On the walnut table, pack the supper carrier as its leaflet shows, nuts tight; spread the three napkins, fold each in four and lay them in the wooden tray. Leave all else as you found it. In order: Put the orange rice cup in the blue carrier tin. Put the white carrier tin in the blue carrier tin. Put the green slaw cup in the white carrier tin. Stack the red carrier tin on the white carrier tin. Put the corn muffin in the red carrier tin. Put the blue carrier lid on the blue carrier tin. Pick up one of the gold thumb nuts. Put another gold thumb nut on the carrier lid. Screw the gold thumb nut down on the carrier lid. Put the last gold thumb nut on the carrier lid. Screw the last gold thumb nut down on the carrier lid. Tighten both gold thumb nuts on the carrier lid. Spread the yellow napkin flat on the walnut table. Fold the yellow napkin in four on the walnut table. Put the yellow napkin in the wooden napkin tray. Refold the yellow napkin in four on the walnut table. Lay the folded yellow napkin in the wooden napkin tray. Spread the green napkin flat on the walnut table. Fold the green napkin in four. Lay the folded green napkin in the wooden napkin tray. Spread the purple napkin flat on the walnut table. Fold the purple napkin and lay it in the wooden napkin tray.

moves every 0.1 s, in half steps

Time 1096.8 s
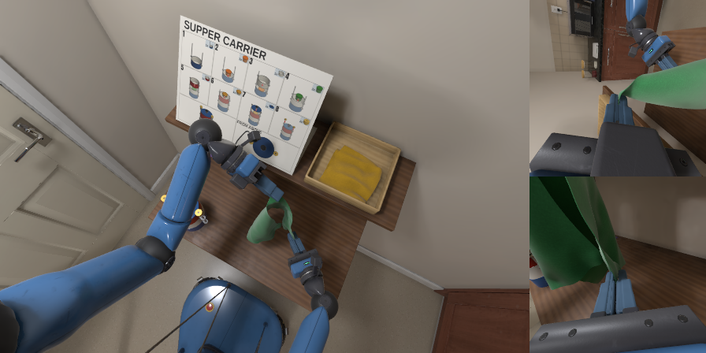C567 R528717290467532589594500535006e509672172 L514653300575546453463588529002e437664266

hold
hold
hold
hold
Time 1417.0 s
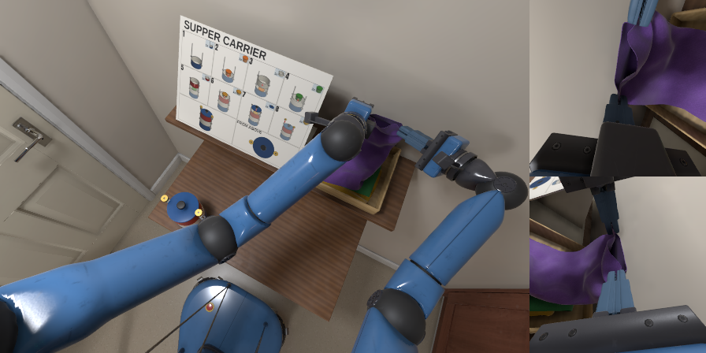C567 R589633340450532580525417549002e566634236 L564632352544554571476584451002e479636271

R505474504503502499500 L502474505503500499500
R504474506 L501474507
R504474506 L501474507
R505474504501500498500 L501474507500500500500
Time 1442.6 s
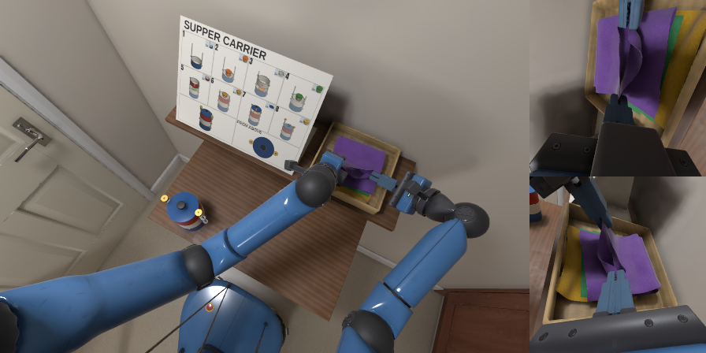C567 R580663321448554566539446575002e557649226 L555662331543566561470575441002e466655258

L498500499
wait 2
R499500497
L498500499
R499500497
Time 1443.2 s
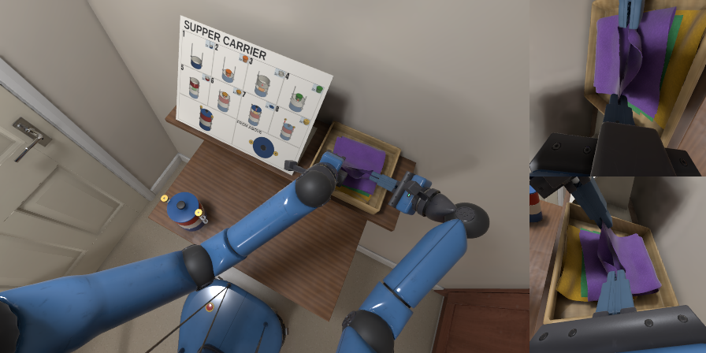C567 R580663321448554566539446575002e557650226 L554662331543566561470575441002e466655258

R497500496 L499500497
R498500495 L497500496
R497500492497500501500 L497500496
L497500496
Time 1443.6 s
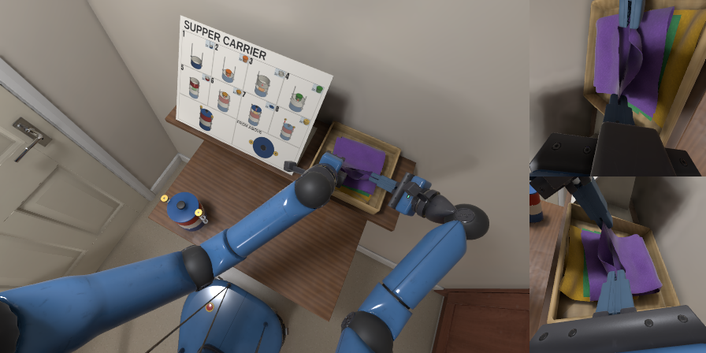C567 R579663320448554566539446575002e556650225 L554662330543566561470575441002e465655258

R498500495
hold
L498498499
hold
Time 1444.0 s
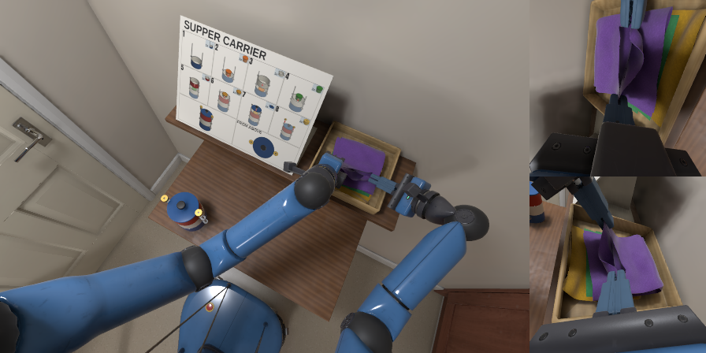C567 R579663319448554566539447575002e556650225 L554662330543566561470575441002e465655258

R500498500500500500510 L500500500498502499510
R498498499500500500505 L500500500498500499505
R499500497500500500507 L498498499500500500507
hold
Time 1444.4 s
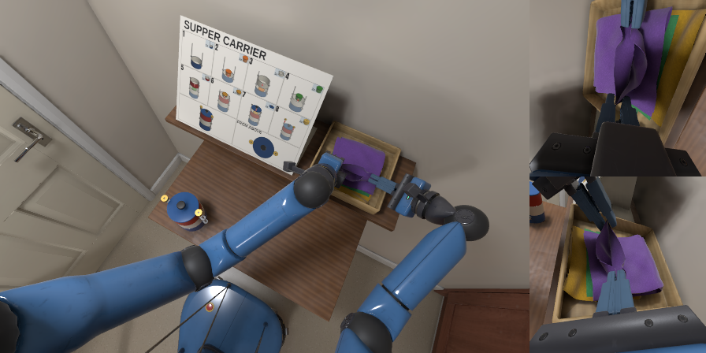C567 R579663319448554566539447575002e556651225 L554662330544566560470574440007e465655258

R500498500
hold
hold
hold
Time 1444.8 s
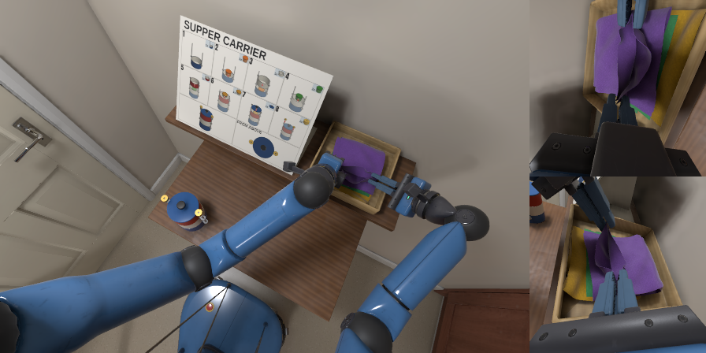C567 R579663319448554566539447575008e556650225 L554662330544566560470574440009e465655258

R500500500500500500504 L500500500500500500504
hold
R501498498 L498498499
R502496496 L497494496
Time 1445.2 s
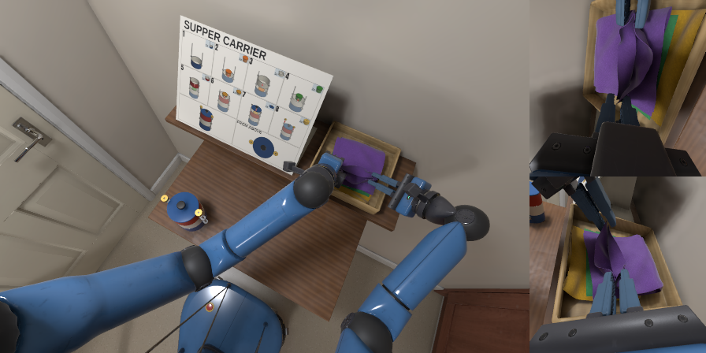C567 R579663319448554566539447575012e556650225 L554662330544567560470574440013e465655258

R503494493 L496494494
R507492490 L493492490
R508490488500500500503 L492488489
R508488488 L492486489
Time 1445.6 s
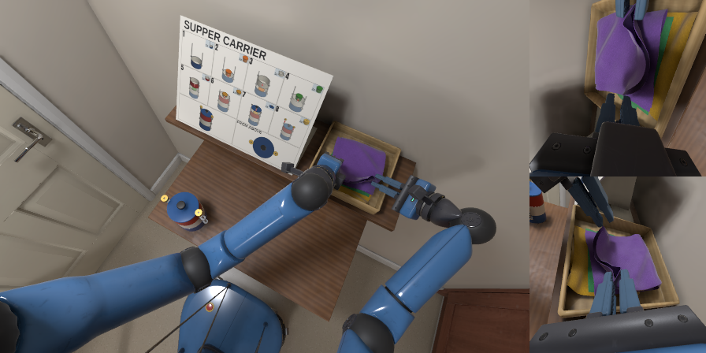C567 R581661317448554566539447575012e557650224 L552660328544566560470574440013e464656257

R509490486 L492486489
R510490487 L493488488
R510488489 L493488488500500500503
R508484488 L492484489
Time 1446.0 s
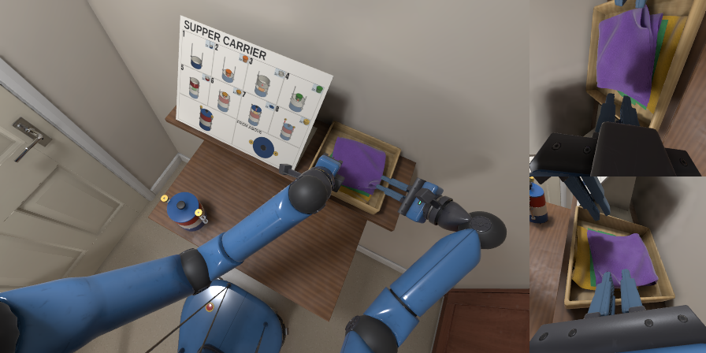C567 R583659314448554566539447575015e558650223 L551657325544566560470574440013e464657256

R507482490 L493480490500500500505
R506476492 L495474491
R506470492500500500504 L494468493
R503470493 L494468495
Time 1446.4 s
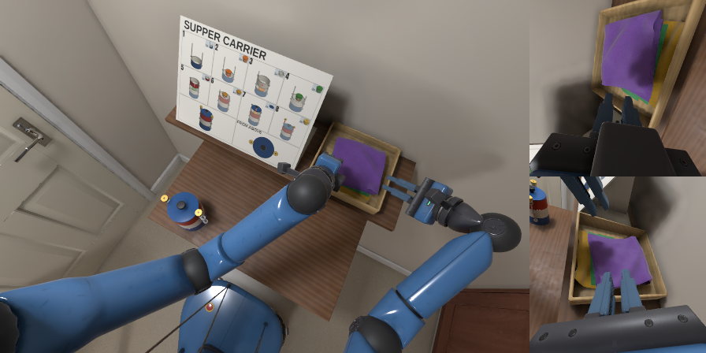C567 R585653312448554566539447575015e560649223 L549651324544566560470574440018e465656256

R503472495500500500505 L495470496
R504478495 L497478496
R504486497 L497486496500500500503
R501494498 L499494497
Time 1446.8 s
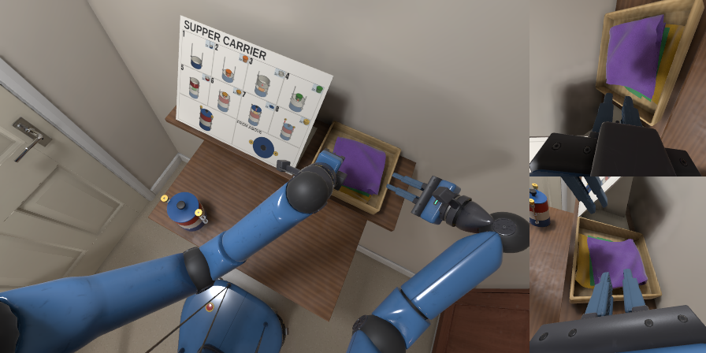C567 R585649312448554566539447575020e561648224 L549647323544566560470574440018e466655257

hold
hold
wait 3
R497500501498502499500 L495500497
R494500504495502496500 L487498494
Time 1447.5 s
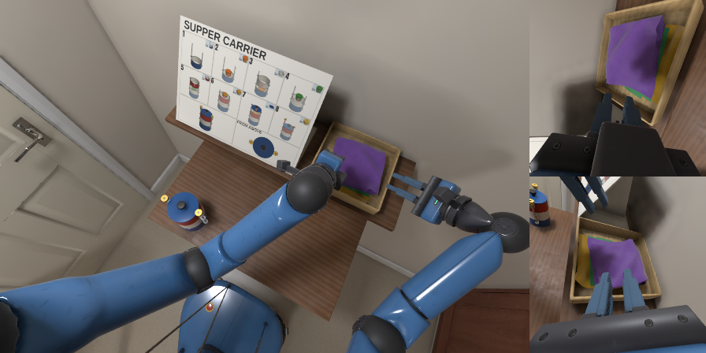C567 R585649312448555566539447575020e561648223 L549647323544566560470574440021e466655257

R488504507492504494500 L475498488502498501500
R484506510489506490500 L465498486502498501503
R481506513485508489500 L457500480
R480506515484510488500 L451500477502498501504
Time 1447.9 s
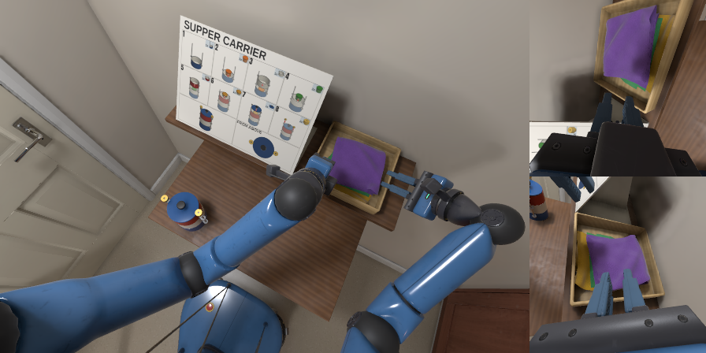C567 R582651314455563563539451578020e558648226 L542647320543566561470575441021e462659254

R478506514484510486500 L451498477
R478508514484510486500 L451498477502498501500
R480508515483510485500 L448500478502498501500
R480508515483510485500 L448500478502498501503
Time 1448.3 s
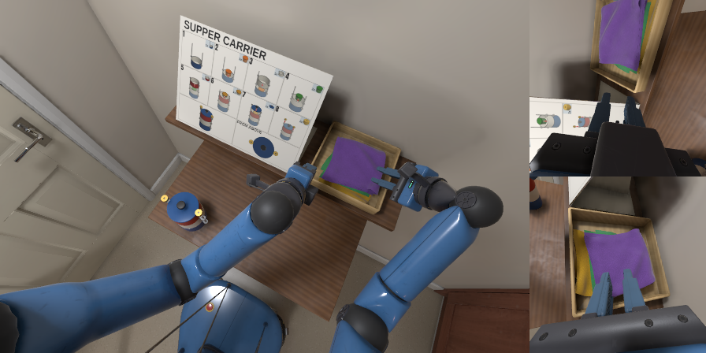C567 R578652317467575557540457581020e554649230 L530647314542565563470576442025e455663250

R480506515484510488500 L448500478502498501500
R480506515484508488500 L449500476502498501500
R478508514484508486500 L453502478501498503500
R479508512484508488500 L454504481503498504504
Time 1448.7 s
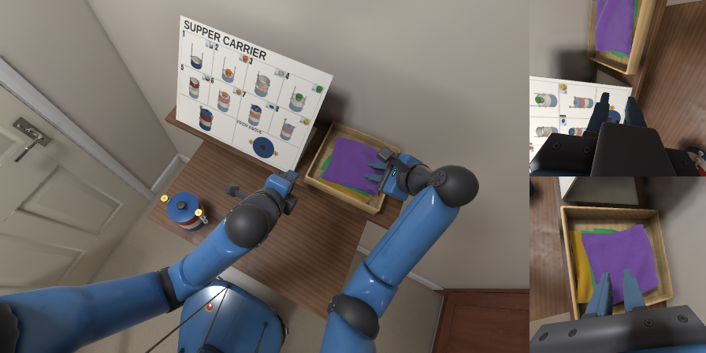C567 R573654320478584549542463583020e549647235 L519647309541565564470576442028e447667246

R482510511483508490500 L457508489505498504500
R484512510483506490500 L460514495505500504500
R485514508482504492500 L465520499506500507500
R485516508484504492500 L468524503507500510500
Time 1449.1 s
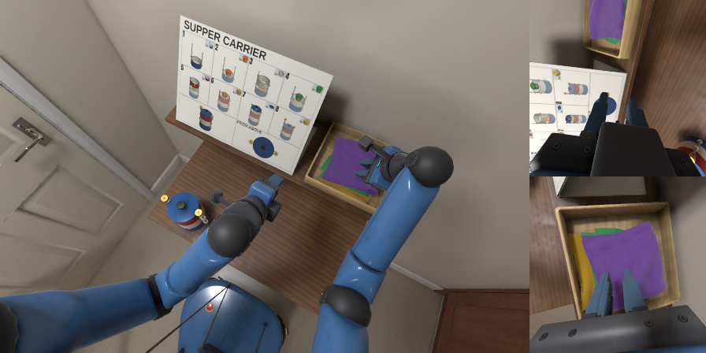C567 R569657323487592538543471585020e545645240 L510650308538564567468577445032e439670242

R486516507485504495500 L471524506507500510500
R484516506485504495500 L471524506507500508504
R484516506483502494500 L469526505507500508500
R487514505483502494500 L469526505507500508506
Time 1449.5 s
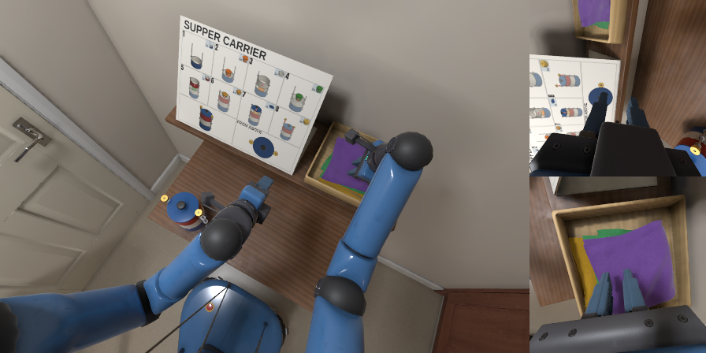C567 R566661324492596527545480587020e542642244 L504656309534563570463578449036e432672238

R489514504486502496500 L468524507507500508500
R489518504488502497500 L468524507507500510500
R494520504490502498500 L471524506507500510500
R497520501492502498500 L471524504507502508500
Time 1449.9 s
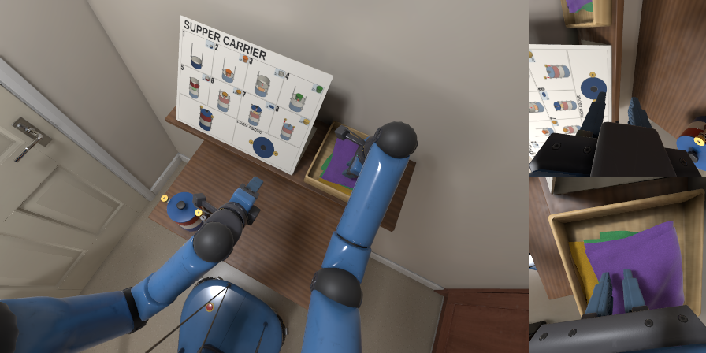C567 R564664325495598518545486588020e540640247 L498660310530561573458577453038e424673234

R497518501494500499500 L474522503507502508500
R497514501496500500500 L478518505506500507503
R498510499496500500500 L483512503
R498506499 L490508502503500504500
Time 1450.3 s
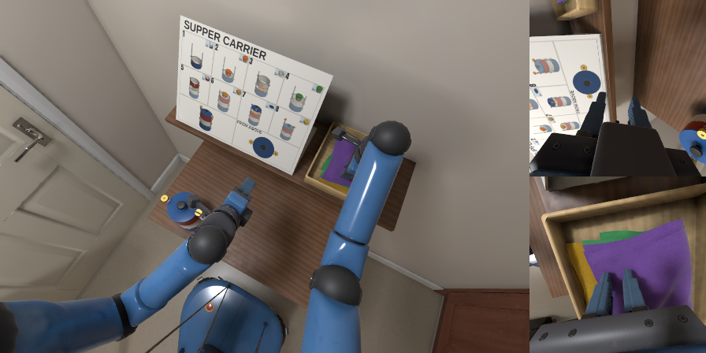C567 R563668325495599513546491588020e540639248 L492665311528559575453577456038e419673231

R500502500 L496504500
hold
hold
hold
hold
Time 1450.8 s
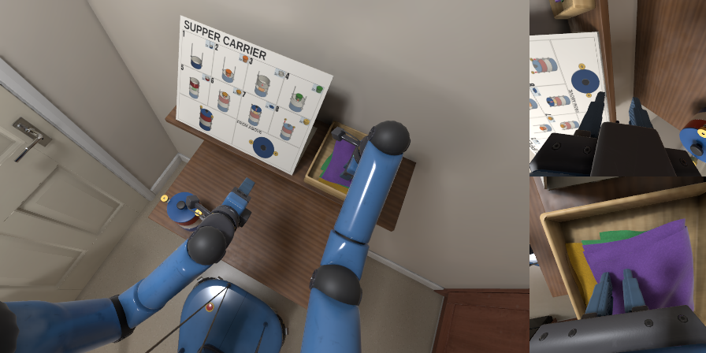C567 R563669325495599513546491589020e540639248 L491666312527559576452577457041e418673230

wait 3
R500500500
R500502500
hold
R498502499
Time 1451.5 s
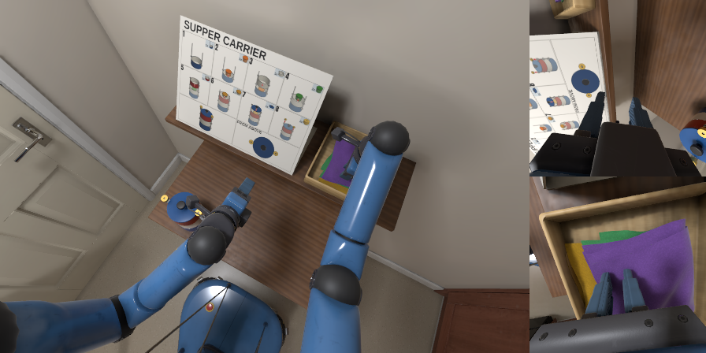C567 R563669325495599513546491589020e540639248 L491666312527559576452577457041e418673231

R498504499
hold
R500502500
R500502500
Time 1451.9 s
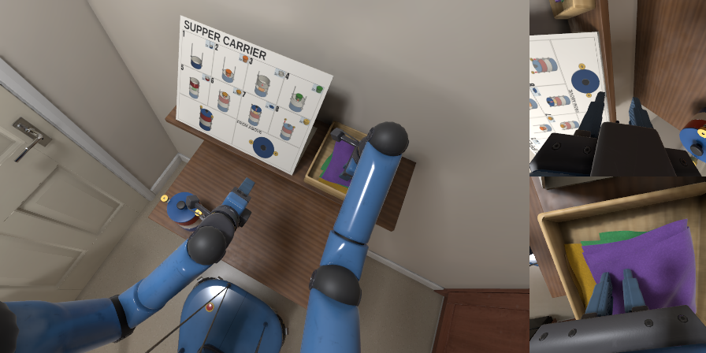C567 R563670325495599513546491589020e540639248 L491666312527559576452577457041e418673231

R500502500
R498502499
R498502499
hold
R500500500
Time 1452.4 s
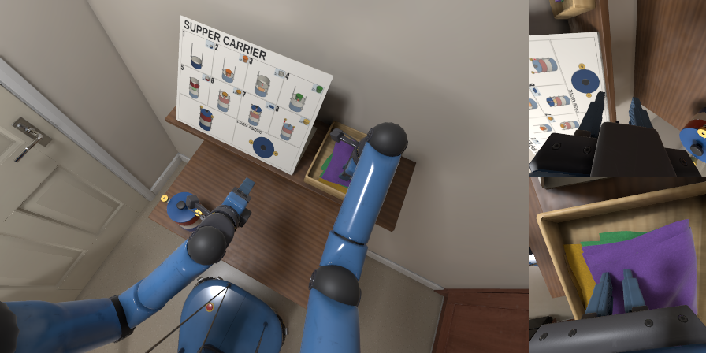C567 R563670326495599513546491589020e539639248 L491666312527559576452577457041e418673231

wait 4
R500500500
hold
R498502499
hold
R497502501
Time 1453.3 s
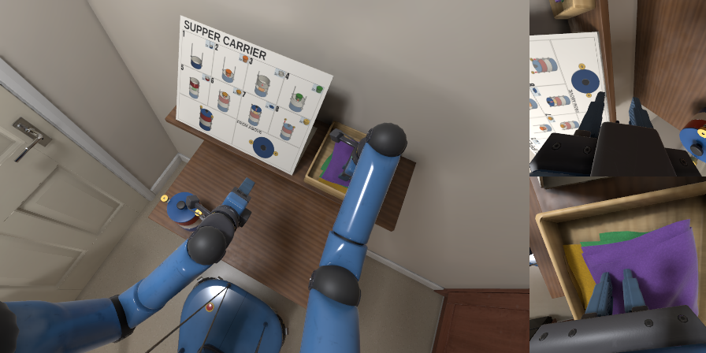C567 R563671326495599513546491589020e539639248 L491666312527559576452577457041e418673231

hold
R497502501
R497500501
R496500500
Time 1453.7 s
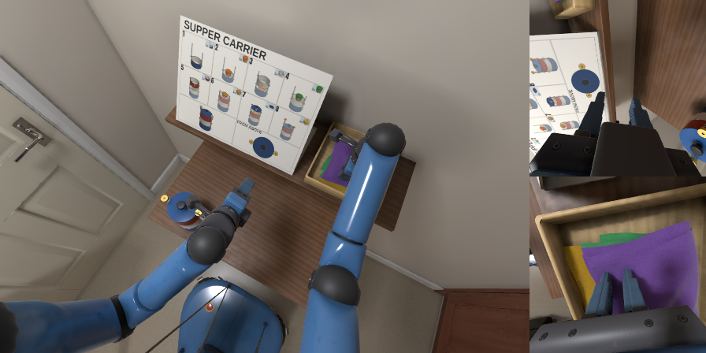C567 R563671326495599513546491589020e539639248 L491666312527559576452577457041e418673231

R495500502
R495500502
R495500502
R495500502
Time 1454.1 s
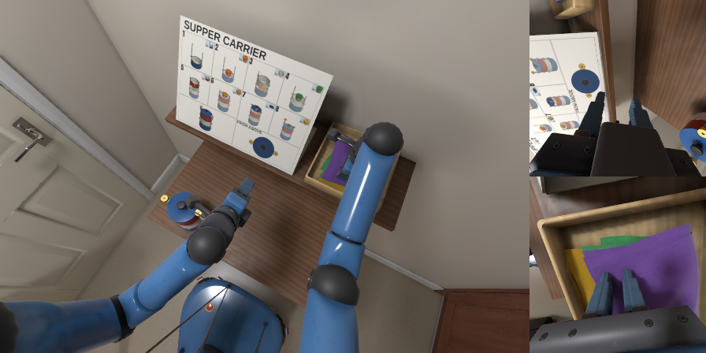C567 R562671326495599513546491589020e539639248 L491666312527559576452577457041e418673231

R495500502
R496500500
R496500500
R495500502
